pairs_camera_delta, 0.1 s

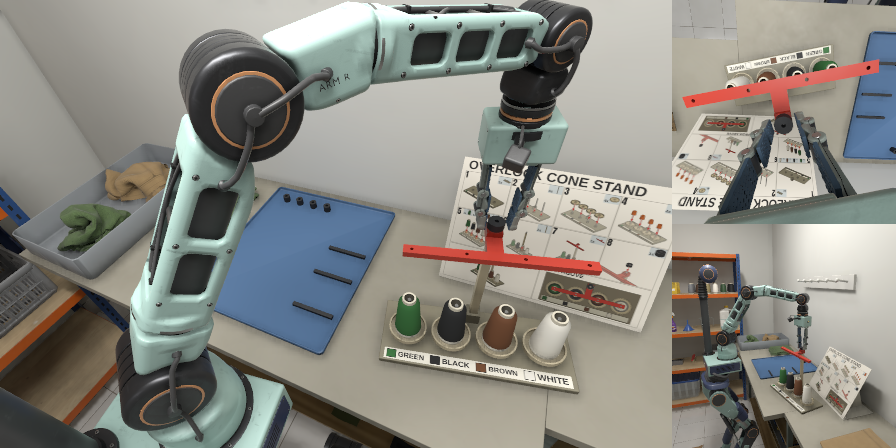R 269 -13 606, 11 72 69, -98 -2 18, 36. Base. Camera 757, -11 -72 -68

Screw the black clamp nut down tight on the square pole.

position x=+0 y=+0 z=+0 rotation rx=-3.0 ry=-19.0 rz=-18.3 grip=+1 | base forward=+0 left=+0 turn_left=+0.0
